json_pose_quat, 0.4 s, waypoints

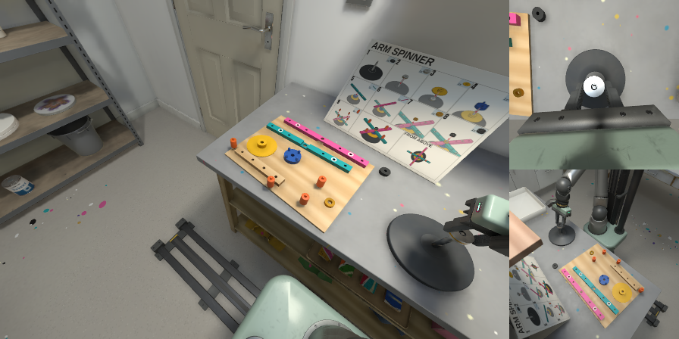R 358 -54 115, 29 2 -96, 6 -100 0, 39. Base. Camera -8 196 492, 49 38 -78, 61 -79 0
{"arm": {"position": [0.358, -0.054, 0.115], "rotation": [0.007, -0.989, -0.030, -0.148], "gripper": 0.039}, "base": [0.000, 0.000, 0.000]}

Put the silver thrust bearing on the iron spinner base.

{"arm": {"position": [0.358, -0.054, 0.108], "rotation": [0.004, -0.989, -0.030, -0.145], "gripper": 0.029}}
